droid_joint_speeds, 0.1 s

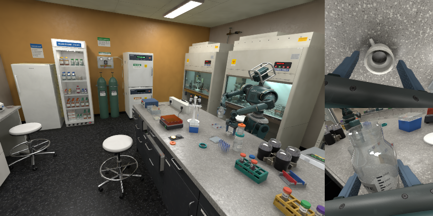R joints 53 46 -88 108 -102 -1 -20, 448 -1 998, 40 88 -24, 91 -42 -1, 69. L joints 91 59 -117 80 -85 65 41, 491 414 935, 0 1 -100, 37 -93 -1, 80. Torso joints 497. Base. Camera 1199 1814 1616, 0 -95 -30, -100 -1 4

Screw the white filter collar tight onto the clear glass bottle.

[0.00, 0.00, 0.00, 0.00, 0.00, 0.00, 0.00, 0.47, 0.00, 0.00, 0.00, 0.00, 0.00, 0.00, 0.00, 0.54, 0.000, 0.000, 0.000, 0.00]
